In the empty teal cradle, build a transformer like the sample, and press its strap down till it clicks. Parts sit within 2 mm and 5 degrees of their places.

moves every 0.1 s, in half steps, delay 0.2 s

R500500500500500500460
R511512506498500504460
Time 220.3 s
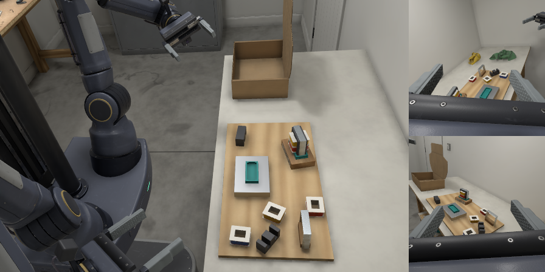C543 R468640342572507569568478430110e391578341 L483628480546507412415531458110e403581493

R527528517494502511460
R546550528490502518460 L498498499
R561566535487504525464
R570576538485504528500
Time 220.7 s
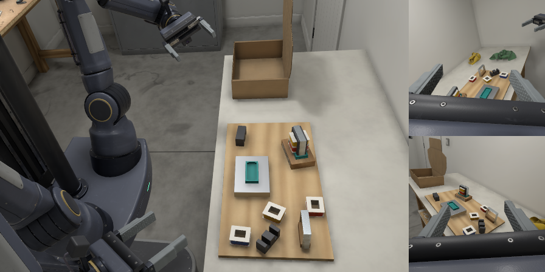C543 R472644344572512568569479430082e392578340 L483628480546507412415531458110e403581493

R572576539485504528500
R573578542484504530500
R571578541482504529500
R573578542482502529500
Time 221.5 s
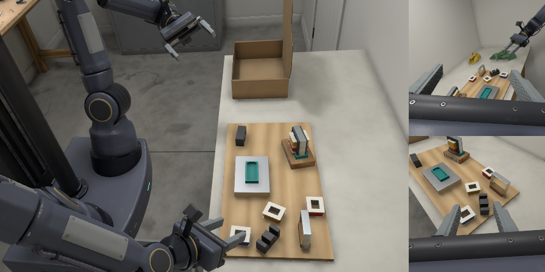C543 R501676361561554558573492432053e410586324 L483628479546507412415531458110e403581493

R569576540483500527500
R559564534485500524500
R545548527488500518500
R525528513492500511500
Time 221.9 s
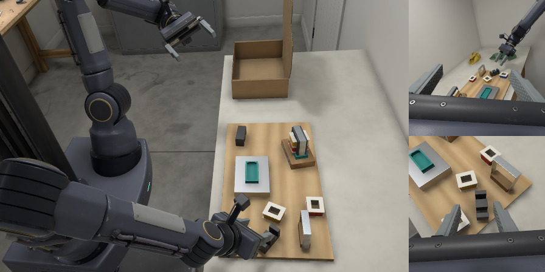C543 R516691370549571551574498433053e432592325 L483628479546507412415531458110e402581493

R509512505
hold
hold
hold
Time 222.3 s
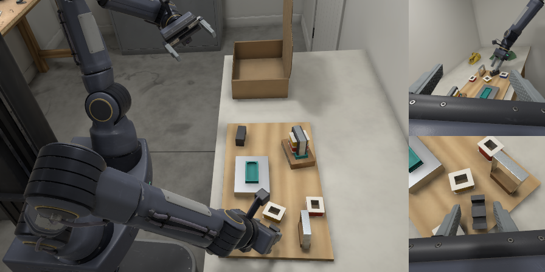C543 R520697372543576548574500433053e443594333 L483628480546507412415531458110e402581493

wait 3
R497496501
hold
hold
R498502499500500500496
R502520501
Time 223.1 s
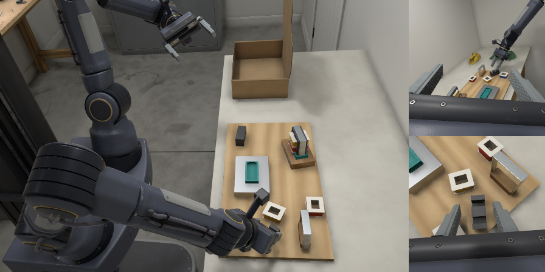C543 R520696373543576548574500433053e443594333 L483628480546507412415531458110e403581493

R507538504
R505546503
R502536501
R498520499
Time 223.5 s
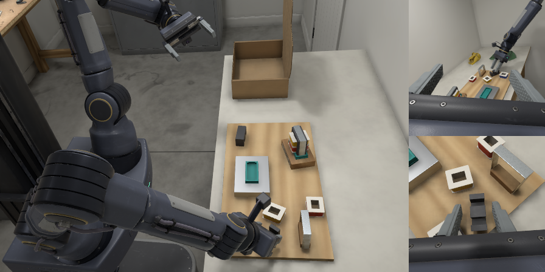C543 R521702373543576548574500433049e446597331 L483628480546507412415531458110e403581493

hold
hold
R498498499500500500464
hold
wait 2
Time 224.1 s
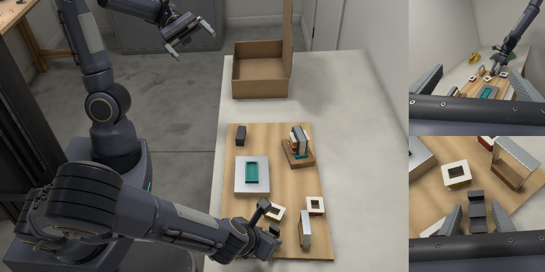C543 R521706373543576548574500433049e449600329 L483628480546507412415531458110e402581493

hold
hold
hold
hold
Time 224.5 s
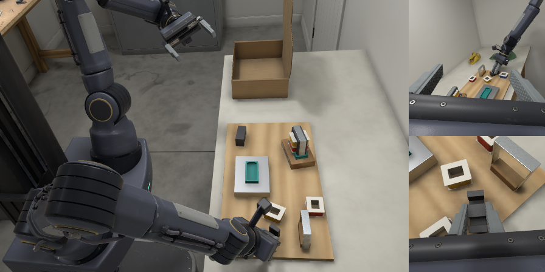C543 R522706373543576548574500433027e449600329 L483628480546507412415531458110e403581493

R497476501
R498454504500498500500
R496442516500494500500
R494448533500486500500
R490462556500476500500
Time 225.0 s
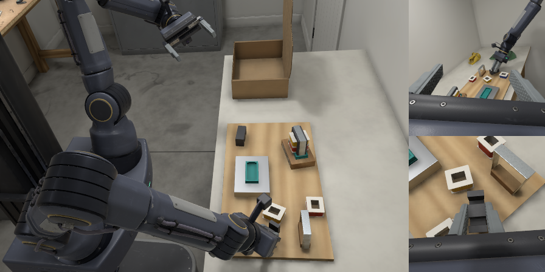C543 R521700374543576548575500434027e447597331 L483628480546507412415531458110e402581493

R488476576500468500500
R487490586500464500500
R485496585500464500500
R485498583501464498500
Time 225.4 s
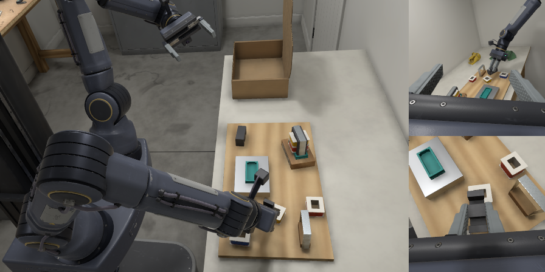C543 R520694386533577555586500448027e445594338 L483628480546507412415531458110e402581493

R485498583501464498500
R485496583500464500500
R486498581500466500500
R487498570502470501500
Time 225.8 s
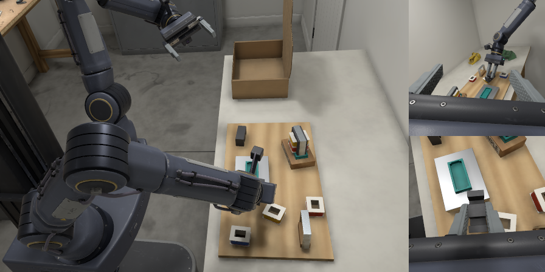C543 R517694404518577562596500472027e451596344 L483628480546507412415531458110e402581493

R491498550503478499500
R493496526501488498500
R495498509
hold
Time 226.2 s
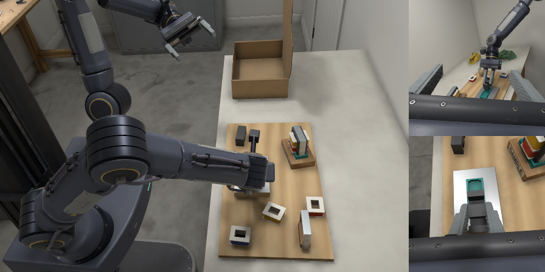C543 R515694417505576564600500491027e457599351 L483628480546507412415531458110e402581493

hold
hold
hold
R499500518499500506500
R502502538498500512500
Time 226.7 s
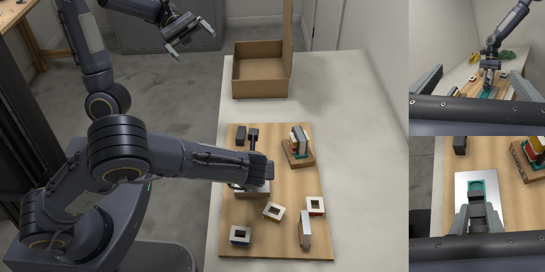C543 R515694417505577564600500492027e457599352 L483628480546507412415531458110e402581493

R503506545496500511500
R503506536497500510500
R499508518
R500508504 L496498498
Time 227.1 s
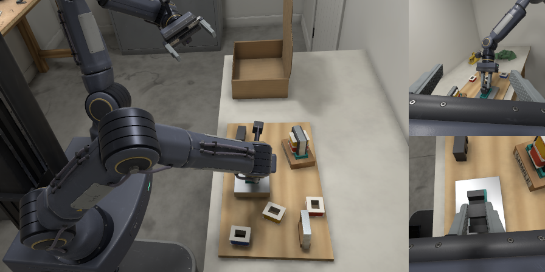C543 R515695425500578562599507492027e460601358 L483628480546507412415531458110e402581493

R498504499
hold
R500498500
R502500501
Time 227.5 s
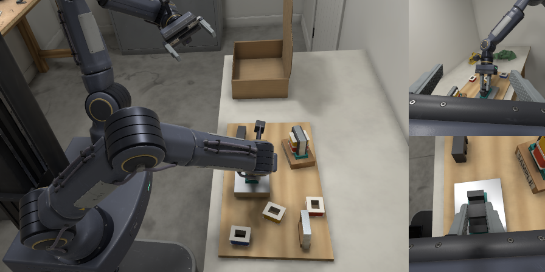C543 R516697426499578562599508492027e462603360 L483628480546507412415531458110e402581493

R502500501502498496500
R498502499502500492500
R497502496505502487500
R496502495505502487500
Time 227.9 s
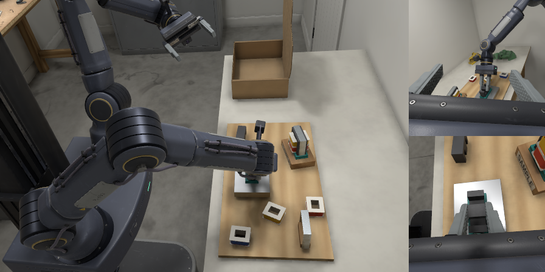C543 R516697426499578563599508492027e462603360 L483628480546507412415531458110e403581493

R496500495502502492500
hold
hold
hold
